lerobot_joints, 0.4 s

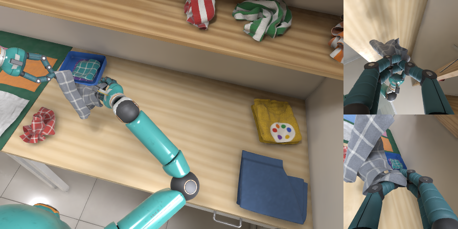R joints 95 63 -36 108 76 -54 67, 619 -45 1114, 60 68 -41, 74 -29 61, 0, tips 0 -3 145, 12 4 148, -12 3 147. L joints 132 79 -68 94 -62 67 37, 572 118 1180, 41 -60 -69, 84 -6 54, 0, tips 0 4 142, 12 -7 145, -12 -5 144. Torso joints 381. Base. Camera 111 -402 1842, 53 9 -84, 25 -97 6
{"right_j1.pos": 95.4, "right_j2.pos": 63.1, "right_j3.pos": -35.6, "right_j4.pos": 107.6, "right_j5.pos": 75.5, "right_j6.pos": -54.5, "right_j7.pos": 67.4, "right_grip.pos": 0, "right_thumb_x.pos": 0.0, "right_thumb_y.pos": -2.6, "right_thumb_z.pos": 145.2, "right_index_x.pos": 11.5, "right_index_y.pos": 3.8, "right_index_z.pos": 147.7, "right_middle_x.pos": -11.5, "right_middle_y.pos": 3.0, "right_middle_z.pos": 146.8, "left_j1.pos": 131.6, "left_j2.pos": 78.7, "left_j3.pos": -68.1, "left_j4.pos": 94.4, "left_j5.pos": -62.5, "left_j6.pos": 66.6, "left_j7.pos": 37.1, "left_grip.pos": 0, "left_thumb_x.pos": 0.0, "left_thumb_y.pos": 3.7, "left_thumb_z.pos": 142.1, "left_index_x.pos": 11.5, "left_index_y.pos": -6.7, "left_index_z.pos": 144.7, "left_middle_x.pos": -11.5, "left_middle_y.pos": -4.9, "left_middle_z.pos": 143.8, "t1.pos": 381.4, "forward.pos": 0.0, "left.pos": 0.0, "turn_left.pos": 0.0}

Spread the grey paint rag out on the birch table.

{"right_j1.pos": 106.6, "right_j2.pos": 62.5, "right_j3.pos": -40.7, "right_j4.pos": 106.0, "right_j5.pos": 72.4, "right_j6.pos": -68.1, "right_j7.pos": 64.8, "right_grip.pos": 0, "right_thumb_x.pos": 0.0, "right_thumb_y.pos": 26.1, "right_thumb_z.pos": 125.6, "right_index_x.pos": 11.5, "right_index_y.pos": -21.2, "right_index_z.pos": 131.7, "right_middle_x.pos": -11.5, "right_middle_y.pos": -21.3, "right_middle_z.pos": 132.6, "left_j1.pos": 124.3, "left_j2.pos": 82.6, "left_j3.pos": -68.3, "left_j4.pos": 100.6, "left_j5.pos": -60.0, "left_j6.pos": 56.0, "left_j7.pos": 45.4, "left_grip.pos": 0, "left_thumb_x.pos": 0.0, "left_thumb_y.pos": -17.3, "left_thumb_z.pos": 128.4, "left_index_x.pos": 11.5, "left_index_y.pos": 10.5, "left_index_z.pos": 135.8, "left_middle_x.pos": -11.5, "left_middle_y.pos": 10.3, "left_middle_z.pos": 135.2, "t1.pos": 381.4, "forward.pos": 0.0, "left.pos": 0.0, "turn_left.pos": 0.0}
